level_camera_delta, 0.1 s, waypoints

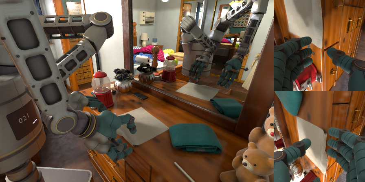R -49 482 523, 48 70 52, -53 71 -46, 50, tips 0 -41 232, 37 37 235, 0 37 234, -37 38 235. L -235 498 715, 50 73 46, -58 68 -44, 45, tips 0 38 232, 37 -35 235, 0 -35 235, -37 -35 235. Camera 562, 0 42 91, 100 1 0

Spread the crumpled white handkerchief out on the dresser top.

R498499499500500501501t500499501i500499500m500500500r500500501 L499498498489488491499t500499500i500499500m500500500r500500500
